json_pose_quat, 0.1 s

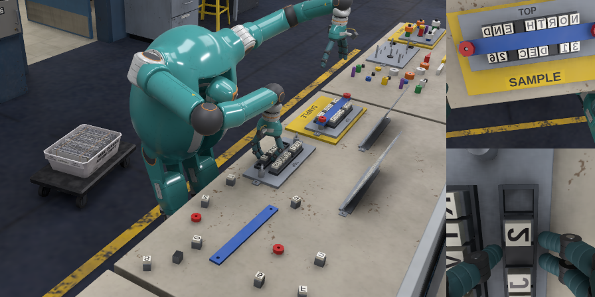R 362 26 38, 0 0 -100, -97 -25 0, 33, tips 0 -25 146, 12 24 147, -12 24 147. L 276 517 248, 1 0 -100, 3 -100 0, 126, tips 0 75 145, 12 -74 147, -12 -74 147. Base. Camera 1284 -1199 954, -58 63 -51, 72 70 4
{"right": {"position": [0.362, 0.026, 0.038], "rotation": [0.002, 0.792, -0.611, 0.001], "gripper": 0.033, "thumb": [0.000, -0.025, 0.146], "index": [0.012, 0.024, 0.147], "middle": [-0.012, 0.024, 0.147]}, "left": {"position": [0.276, 0.517, 0.248], "rotation": [0.000, 1.000, 0.013, 0.003], "gripper": 0.126, "thumb": [0.000, 0.075, 0.145], "index": [0.012, -0.074, 0.147], "middle": [-0.012, -0.074, 0.147]}, "base": [0.000, 0.000, 0.000]}

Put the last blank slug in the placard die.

{"right": {"position": [0.362, 0.026, 0.044], "thumb": [0.000, -0.026, 0.146], "middle": [-0.012, 0.025, 0.147]}}
